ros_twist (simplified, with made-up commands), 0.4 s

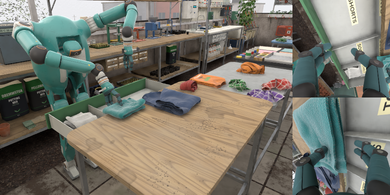R 601 -10 806, 59 7 -80, -81 0 -59, 67, tips 0 -43 146, 12 40 147, -12 41 147. L 408 261 942, 1 0 -100, 94 -33 0, 49, tips 0 34 146, 12 -33 147, -12 -32 147. Base. Camera 1474 -659 1317, -64 66 -39, 72 70 -1

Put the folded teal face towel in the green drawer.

right_twist: {linear: {x: 0.011, y: 0.001, z: 0.007}, angular: {x: 0.00, y: -0.04, z: 0.00}}
right_gripper: {position: 0.052}
right_thumb: {thumb_x: 0.000, thumb_y: 0.007, thumb_z: 0.000}
right_index: {index_x: 0.000, index_y: -0.014, index_z: 0.000}
right_middle: {middle_x: 0.000, middle_y: -0.014, middle_z: 0.000}
left_twist: {linear: {x: 0.000, y: 0.000, z: 0.000}, angular: {x: 0.00, y: 0.00, z: 0.00}}
left_gripper: {position: 0.050}
left_thumb: {thumb_x: 0.000, thumb_y: 0.000, thumb_z: 0.000}
left_index: {index_x: 0.000, index_y: 0.000, index_z: 0.000}
left_middle: {middle_x: 0.000, middle_y: 0.000, middle_z: 0.000}
cmd_vel: {linear: {x: 0.000, y: 0.000}, angular: {z: 0.000}}
